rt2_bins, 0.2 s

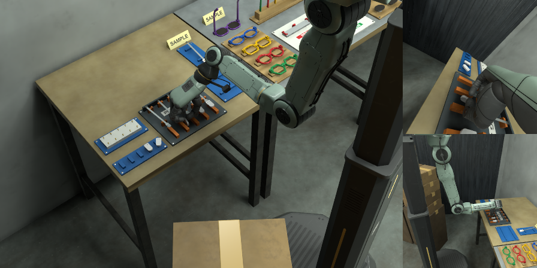R 542 48 16, 5 9 -99, 46 88 11, 0, tips 22 43 129, 24 71 130, 8 52 90, -13 48 80. Base. Camera -288 944 1324, 43 -50 -75, -80 -60 -5

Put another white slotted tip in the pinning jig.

0 127 128 125 128 128 128 254 128 128 128 128 128 128 128 128 128 128 128 128 128 128 128
